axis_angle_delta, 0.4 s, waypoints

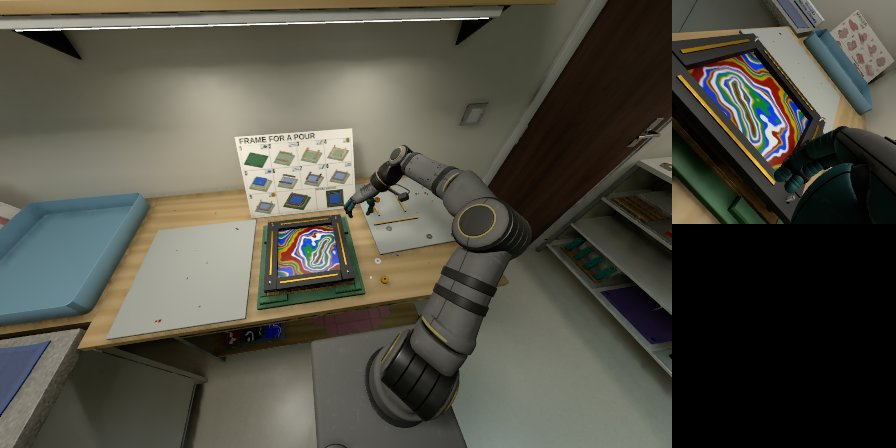R 511 -7 123, 5 2 -100, -1 100 2, 43, tips 13 11 104, 17 67 105, 4 67 106. Base. Head -9 49. Camera 17 144 653, 65 -10 -75, -15 -99 0

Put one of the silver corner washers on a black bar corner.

position: 0.0 0.1 0.0; rotation: -1.00 -0.06 -0.03 0.1; thumb: 0.0 0.0 0.0; index: 0.0 0.0 0.0; middle: 0.0 0.0 0.0
base: 0.7 -2.9 0.0
head: 0.0 -0.1
